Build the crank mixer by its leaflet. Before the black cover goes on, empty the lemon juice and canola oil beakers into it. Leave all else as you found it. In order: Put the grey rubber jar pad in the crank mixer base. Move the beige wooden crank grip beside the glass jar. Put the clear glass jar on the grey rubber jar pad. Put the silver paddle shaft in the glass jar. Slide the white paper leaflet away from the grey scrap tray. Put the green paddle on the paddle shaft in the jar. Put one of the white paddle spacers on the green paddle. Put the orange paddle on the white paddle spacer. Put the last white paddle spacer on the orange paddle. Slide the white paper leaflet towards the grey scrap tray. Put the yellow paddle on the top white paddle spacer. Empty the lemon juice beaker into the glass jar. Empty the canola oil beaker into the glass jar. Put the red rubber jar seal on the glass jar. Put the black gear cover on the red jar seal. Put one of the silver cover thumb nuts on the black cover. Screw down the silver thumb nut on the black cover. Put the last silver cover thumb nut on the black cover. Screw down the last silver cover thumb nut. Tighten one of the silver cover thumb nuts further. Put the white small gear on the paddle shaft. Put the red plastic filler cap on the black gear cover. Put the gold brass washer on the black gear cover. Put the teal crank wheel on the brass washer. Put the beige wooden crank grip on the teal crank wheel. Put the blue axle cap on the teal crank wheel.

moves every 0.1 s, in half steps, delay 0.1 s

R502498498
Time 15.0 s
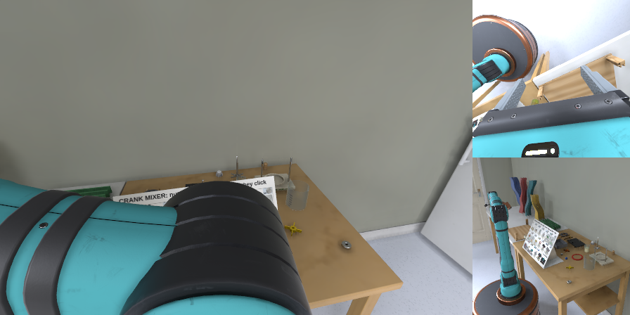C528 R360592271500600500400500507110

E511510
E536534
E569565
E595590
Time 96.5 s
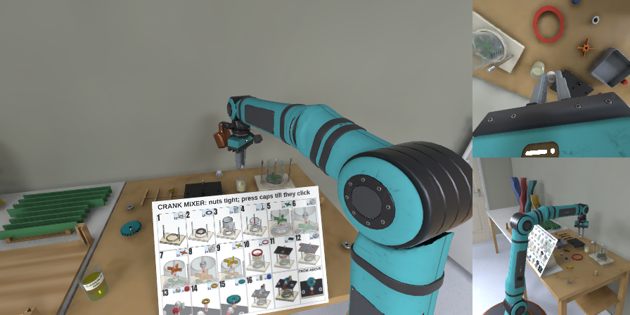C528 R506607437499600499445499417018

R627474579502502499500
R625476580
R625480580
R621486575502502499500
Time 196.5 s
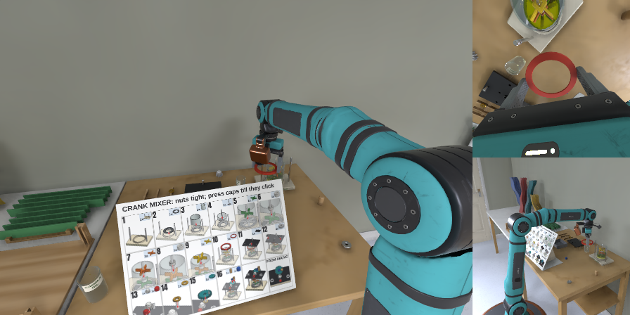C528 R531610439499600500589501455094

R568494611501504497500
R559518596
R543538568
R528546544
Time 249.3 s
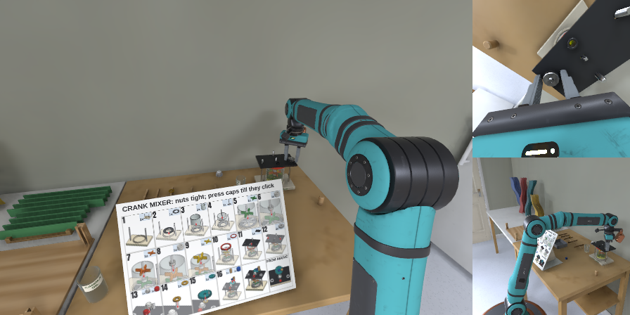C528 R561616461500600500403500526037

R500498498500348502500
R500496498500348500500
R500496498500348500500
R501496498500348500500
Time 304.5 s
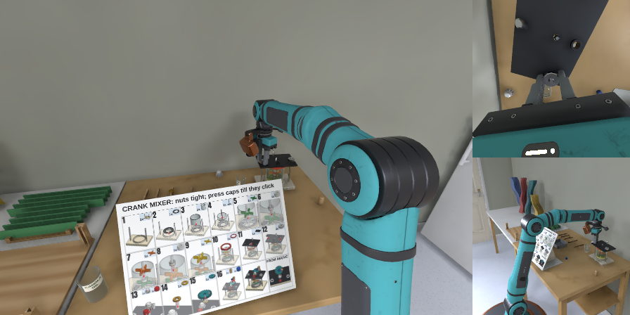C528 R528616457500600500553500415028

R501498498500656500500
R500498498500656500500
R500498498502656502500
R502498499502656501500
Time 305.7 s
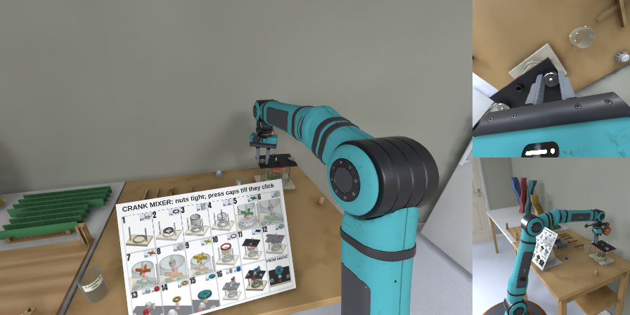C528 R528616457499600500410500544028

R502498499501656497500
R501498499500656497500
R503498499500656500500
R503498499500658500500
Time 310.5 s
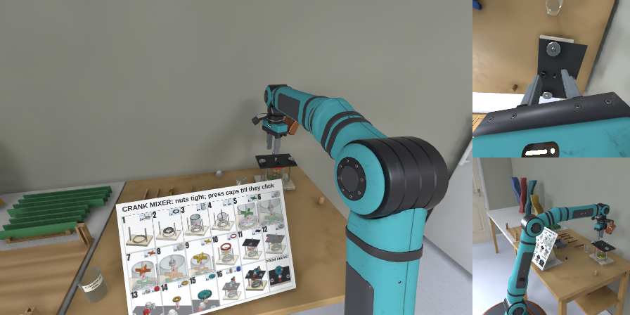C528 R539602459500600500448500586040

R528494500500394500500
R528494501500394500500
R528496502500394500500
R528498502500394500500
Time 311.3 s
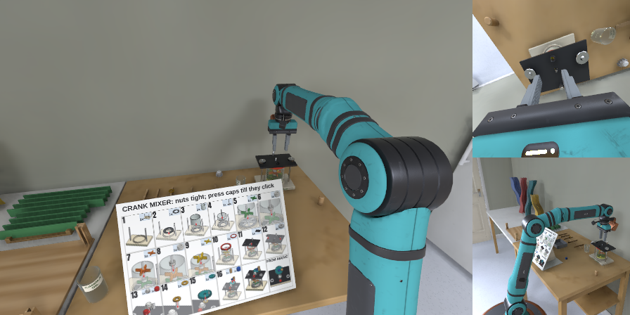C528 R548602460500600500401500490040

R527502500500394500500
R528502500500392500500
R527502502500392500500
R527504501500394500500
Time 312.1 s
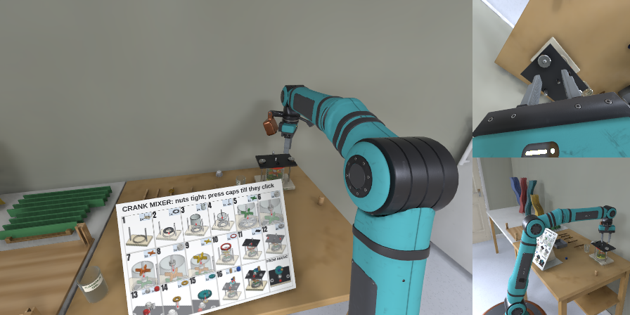C528 R556603461500600500467500406040

R527514501500396500500
R524520501500410500500
R520522500500428500500
R513518499500454500500
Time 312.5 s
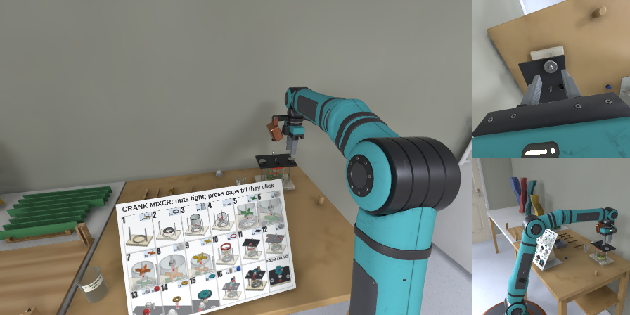C528 R560606461500600500526500403040

hold
hold
hold
hold
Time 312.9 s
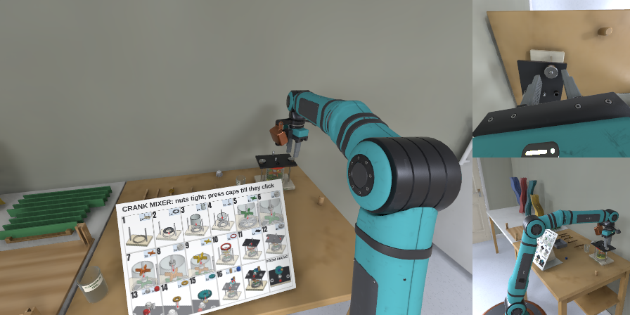C528 R561608461500600500540500408040

hold
hold
hold
R499498497
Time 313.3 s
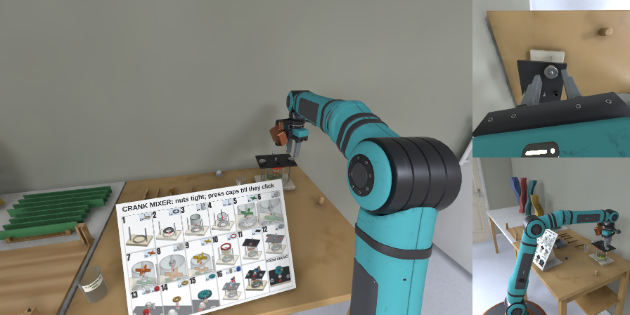C528 R561608461500600500540500408040

hold
hold
hold
hold
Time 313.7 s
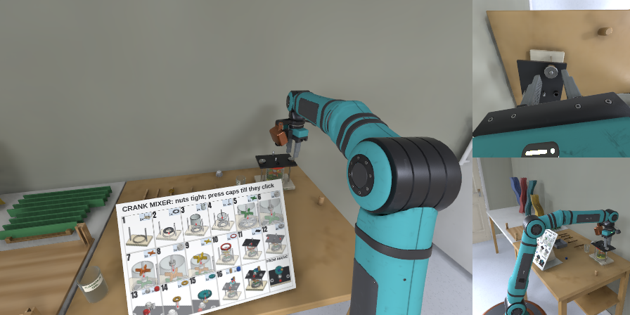C528 R561608461500600500540500408040

hold
hold
hold
hold
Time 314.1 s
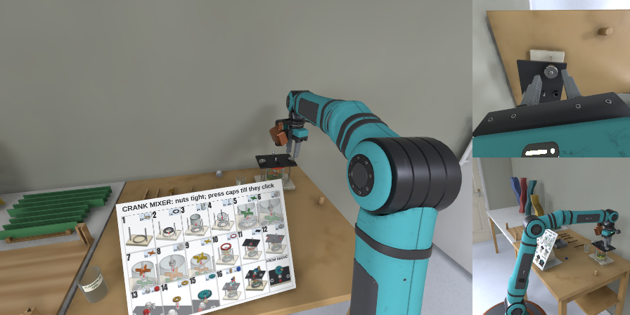C528 R561608461500600500540500408040

hold
hold
hold
R498514499
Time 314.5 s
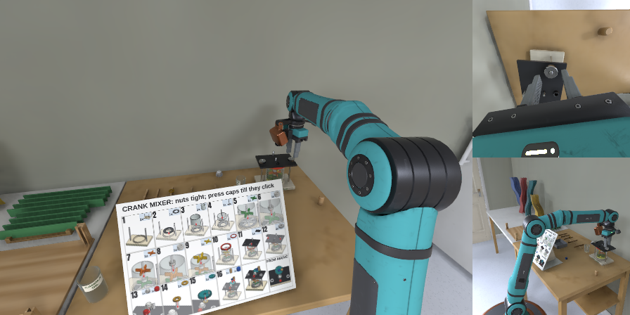C528 R561608461500600500540500408040

R498528499
R498540499
R500540500
R501528498
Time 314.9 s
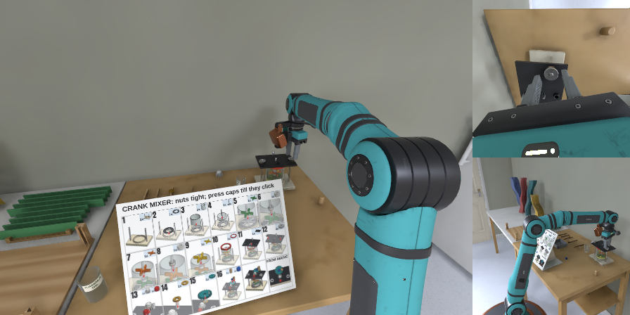C528 R561612461500600500540500408040

R501516498
hold
hold
hold
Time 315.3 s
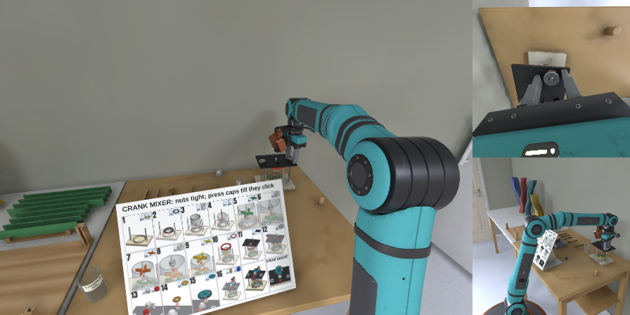C528 R561616461500600500540500408040

hold
R501498498500500500460
hold
hold
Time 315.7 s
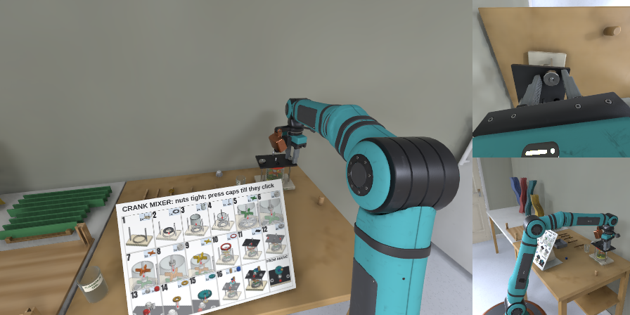C528 R561616461500600500540500408034

hold
R500496500500508500500
R500496500500546500500
R498498499500590500500
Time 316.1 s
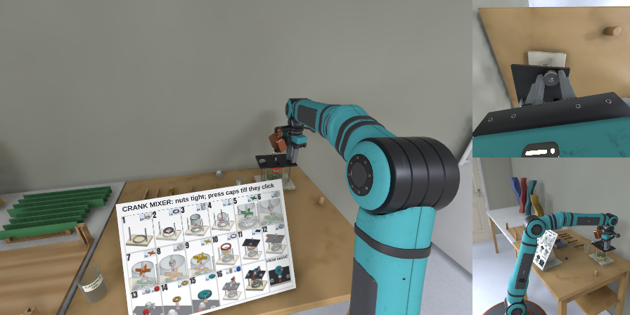C528 R561616461500600500540500408028

R498498499500628500500
R499498498502646500500
R498498498502654500500
R500498498502658500500
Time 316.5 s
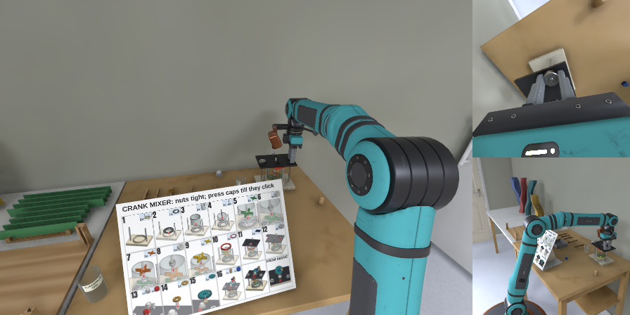C528 R561616461500600499487499401027

R499498498500660500500
R499498498500660500500
R499498499500660500500
R498498499501658498500
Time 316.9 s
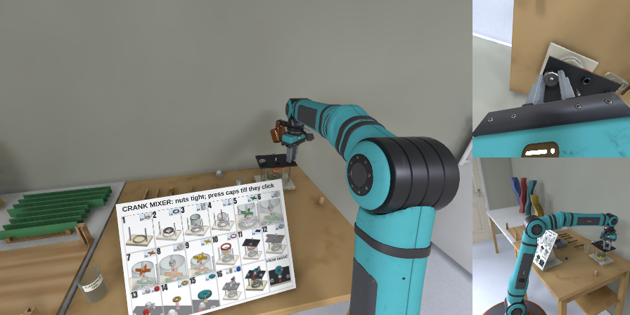C528 R561616461499600500418499442027

R498498499501658498500
R498498500500658498500
R500498498500638498500
R500498498500596500500
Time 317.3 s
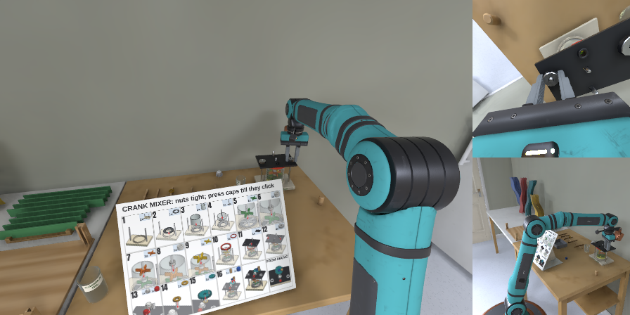C528 R561616461500600500402500521027

hold
hold
R499498498500510500500
hold
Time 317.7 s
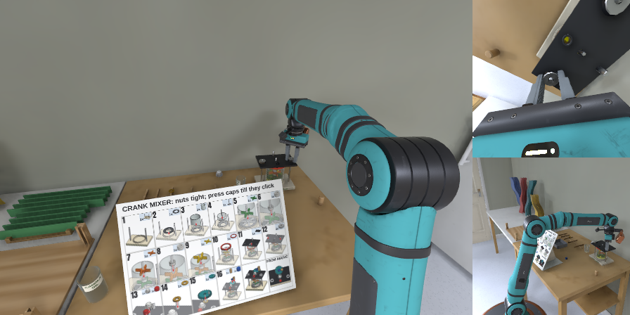C528 R561616461500600500418500558027

hold
hold
hold
R499498498500530500500
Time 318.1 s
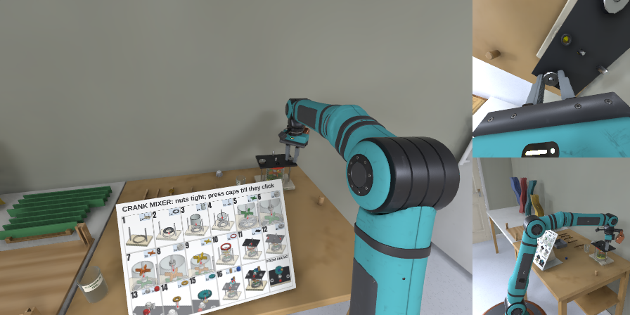C528 R561616461500600500419500558027

R499498498500560500500
R499498498500586500500
R499498499500592500500
R499498499500572500500
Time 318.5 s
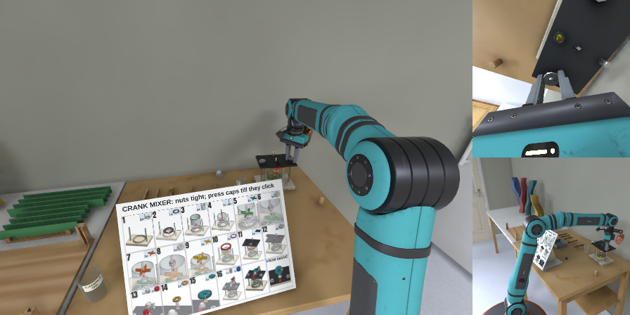C528 R561616461500600500433500575027

hold
hold
hold
hold
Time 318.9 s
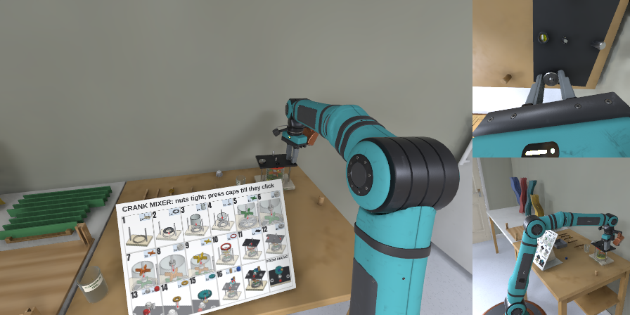C528 R561616461500600500458500591028

hold
hold
R498498499500502500514
R498498499500502500512
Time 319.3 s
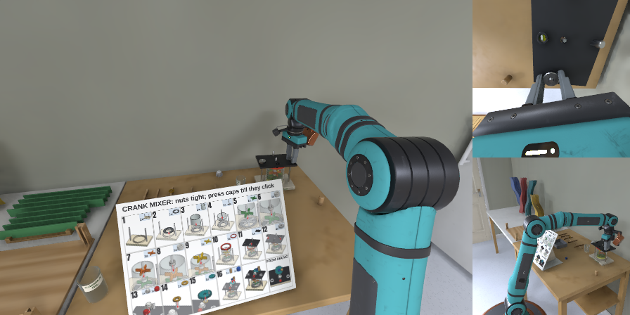C528 R561616461500600500459500591028

hold
hold
hold
hold
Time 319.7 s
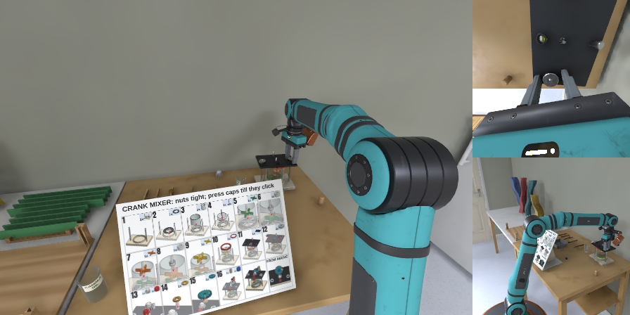C528 R561616461500600500460500591040

hold
hold
hold
R501496498
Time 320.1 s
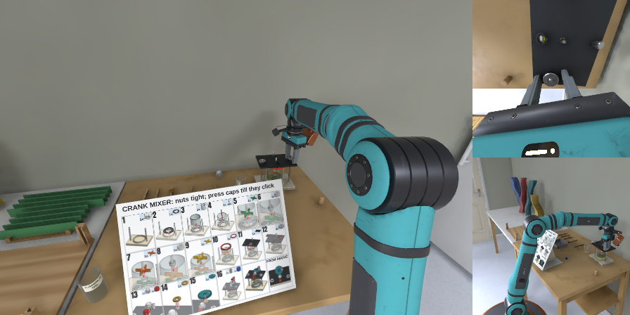C528 R561616461500600500460500592040

hold
R501480498
R501458498
R490442493500488500500
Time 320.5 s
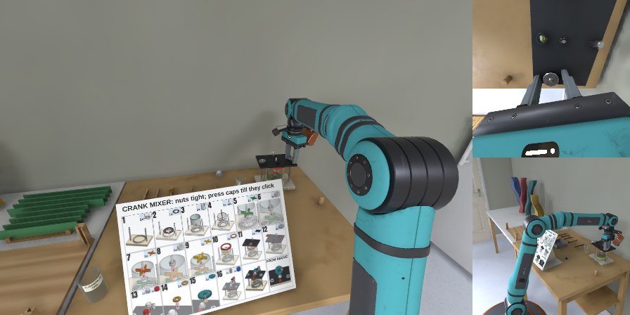C528 R561616461500600500460500592040

R475436487499472502500
R451444482498446504500
R429458476497424505500
R415472476494406506500
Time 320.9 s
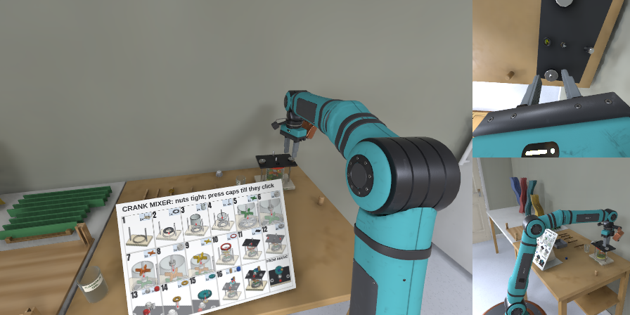C528 R557606460499600499445500584040

R408484477494398505500
R408492481493394504500
R408500486494392505500
R411506490491392505500
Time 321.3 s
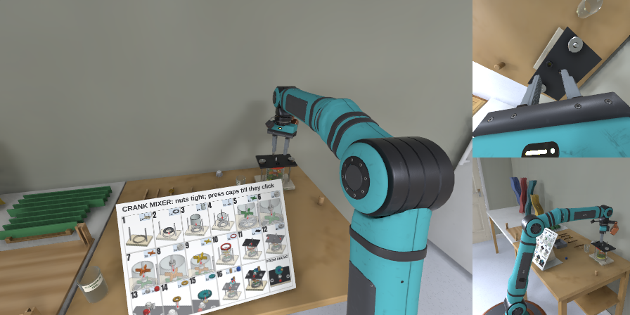C528 R544604457498600496414501550040

R412510495491392504500
R413512499490392502500
R414514502492394501500
R416516506492394500500
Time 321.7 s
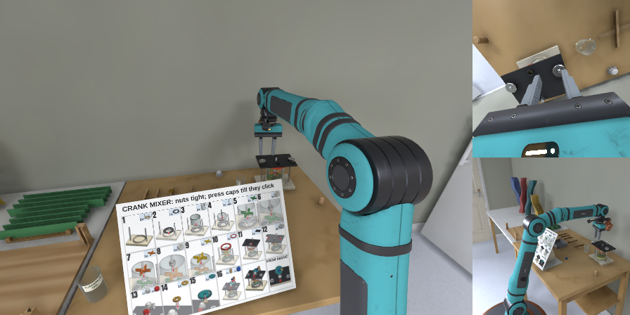C528 R531605456501600491400500495040

R417518510493394497500
R418522516493392496500
R418522519494392495500
R421526522493392495500
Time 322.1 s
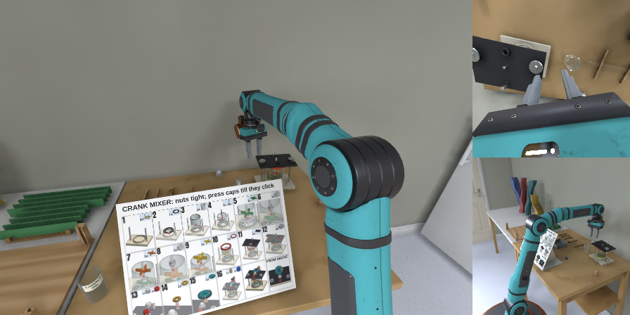C528 R518608458508599489418500442040

R421526527494392494500
R421530532495392494500
R422532538498392492500
R422534542499394492500
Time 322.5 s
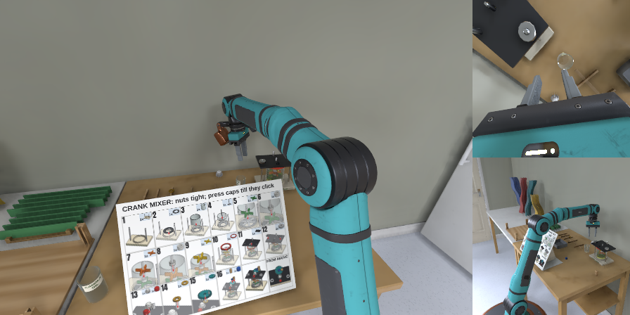C528 R505613462517598493463500407040

R422536545501394494500
R422542551501394494500
R423546554502392492500
R423554560503392493500
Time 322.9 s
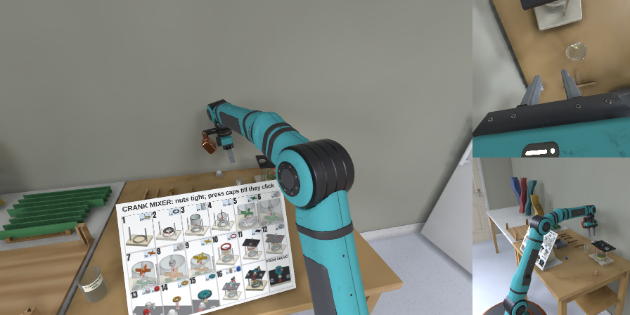C528 R493619469522598504519500402040

R423562562505394493500
R436568557505410496500
R450568546505432496500
R471552528504456498500
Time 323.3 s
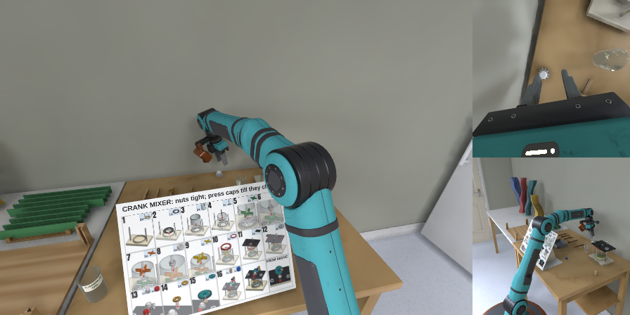C528 R481628479519597517568499427040

R485530513
hold
hold
R502498499
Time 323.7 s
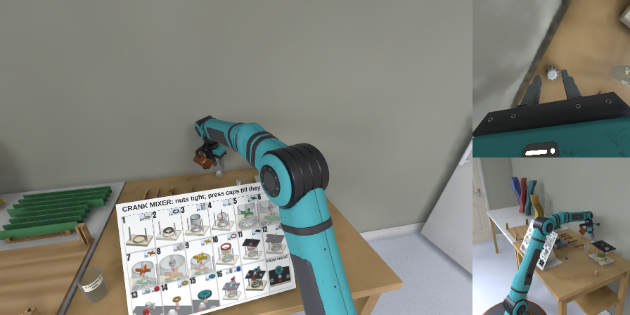C528 R477635482517596522581500441040

hold
hold
hold
hold
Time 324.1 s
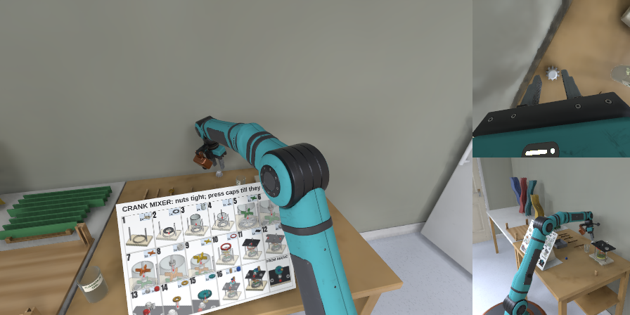C528 R477635483516596522581500441040

R503496498
hold
hold
hold
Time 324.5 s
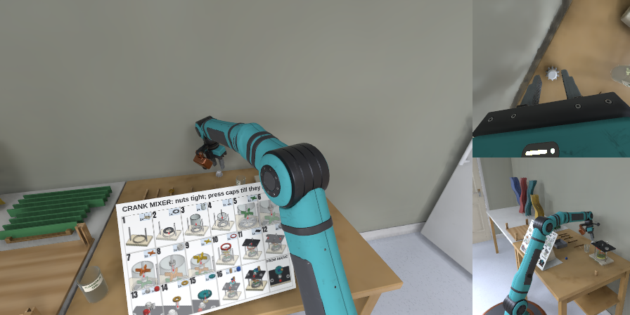C528 R478635483516596522581500441040

R502496499
hold
hold
hold
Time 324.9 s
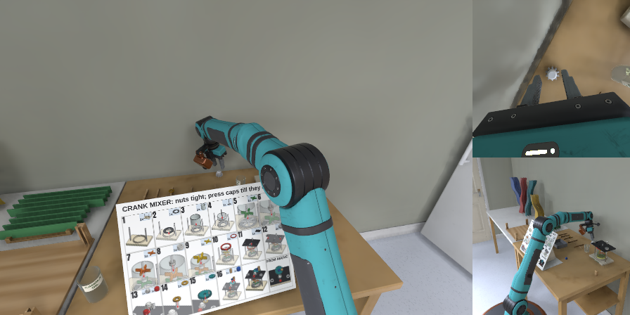C528 R478635483516596522581500441040

hold
hold
hold
hold
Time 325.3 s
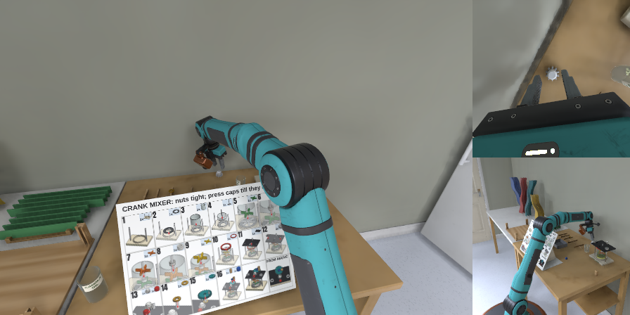C528 R478635483516596522581500441040

hold
hold
hold
hold
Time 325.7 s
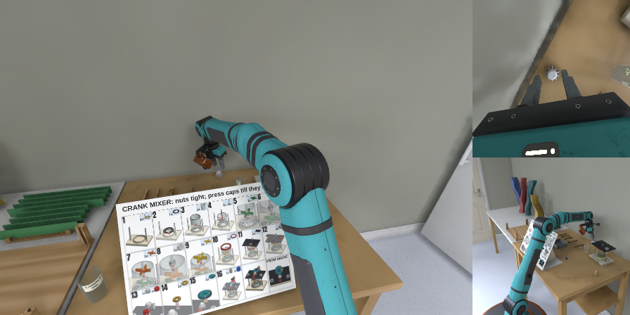C528 R478635483516596522581500441040

hold
hold
hold
hold
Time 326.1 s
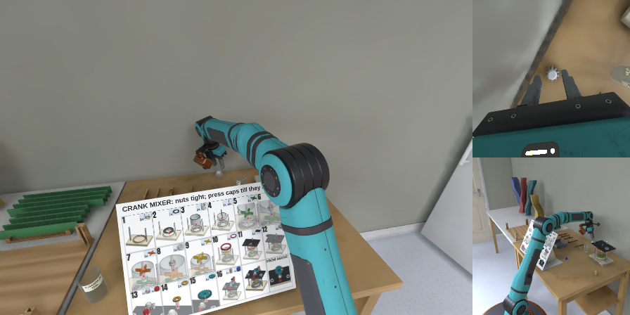C528 R478635483516596522581500441040

hold
hold
hold
hold
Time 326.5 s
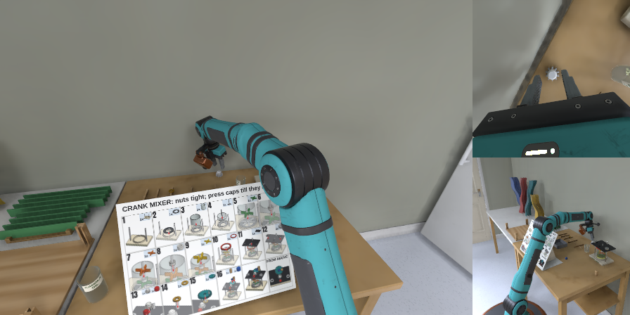C528 R478635483516596522581500441040

hold
hold
hold
hold
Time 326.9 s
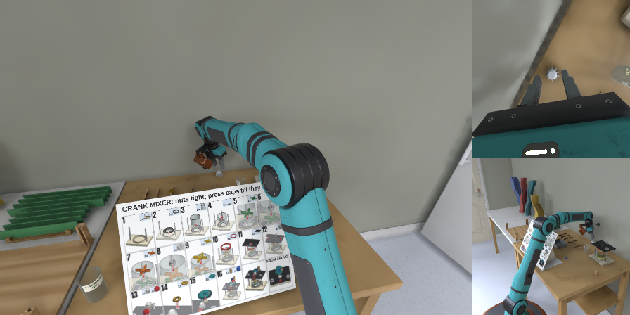C528 R478635483516596522581500441040

hold
R500514497
R500532497
R500548497
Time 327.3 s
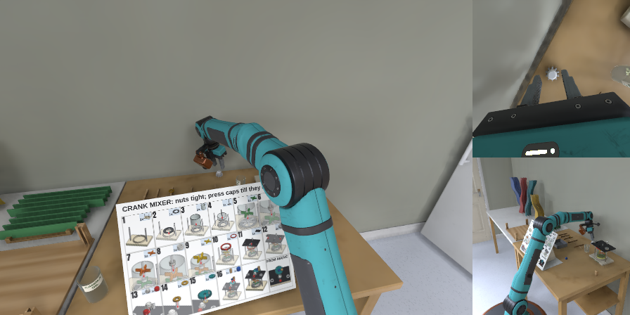C528 R478635483516596522581500441040

R500548497
R500534497
R500518497
hold
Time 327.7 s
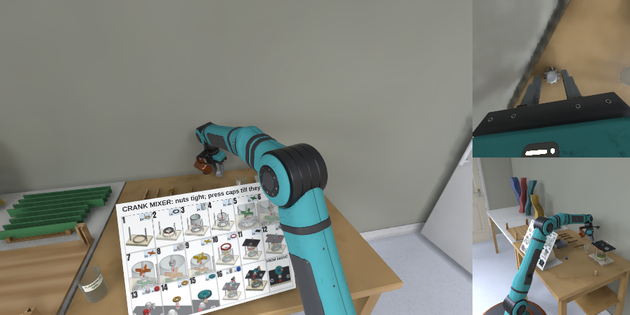C528 R477643483516596522581500441040

hold
hold
R502496499500500500460
hold
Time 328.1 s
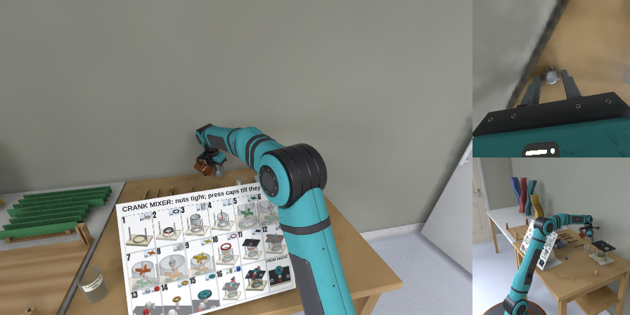C528 R477644482516596522581500441040

hold
hold
R503494498
R503480498
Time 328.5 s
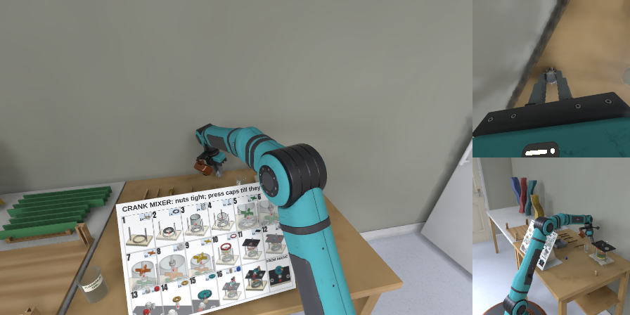C528 R477644482516596522581500441021

R503462498
R500440497
R500426497
R500424497
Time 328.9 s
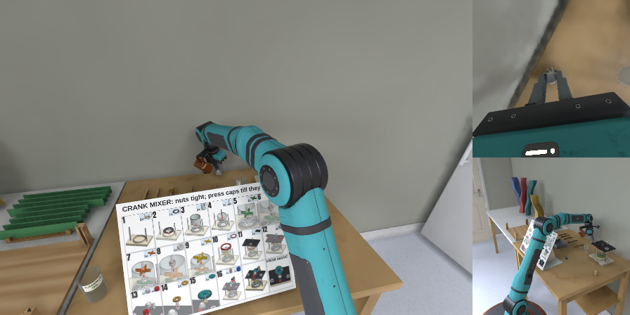C528 R478640482516596522581500441021

R502434499
R502454499
hold
hold
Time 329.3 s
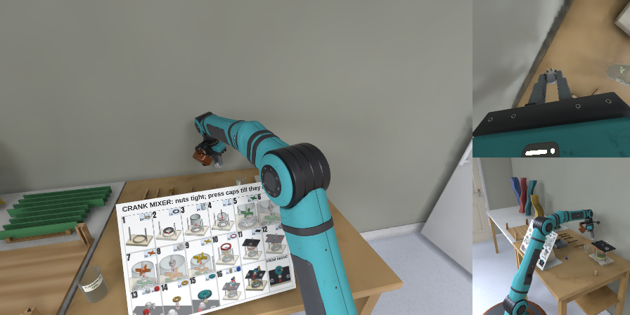C528 R477630482516596522581500441021

hold
hold
hold
hold
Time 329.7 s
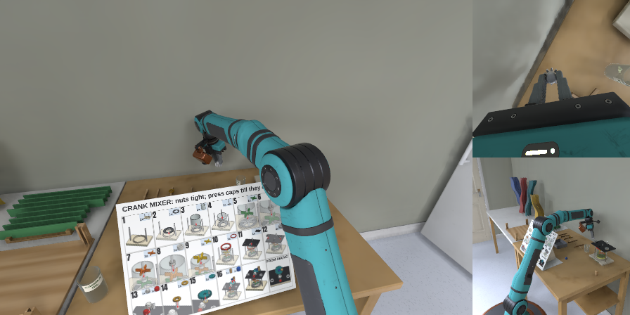C528 R477629482516596522581500441021

hold
hold
hold
hold
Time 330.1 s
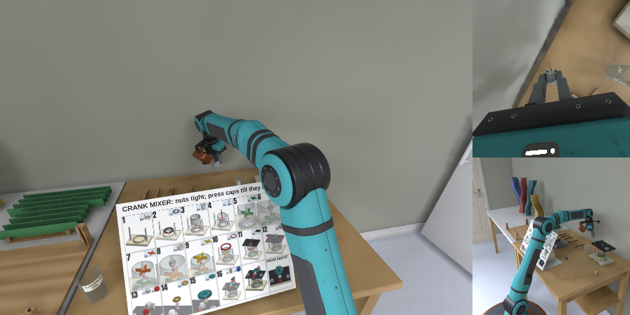C528 R477629482516596522581500441021

hold
hold
R518482494
R536464488
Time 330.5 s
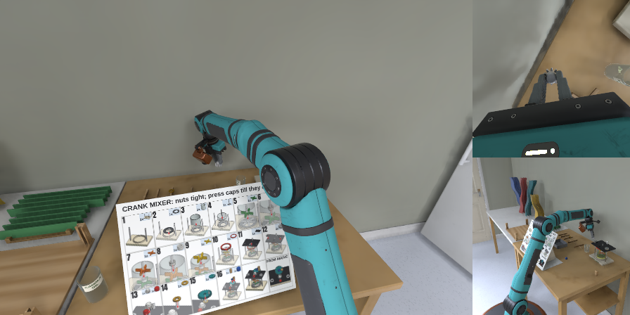C528 R477629482516596522581500441021

R566444479
R593430472
R614424466500498500500
R626422462
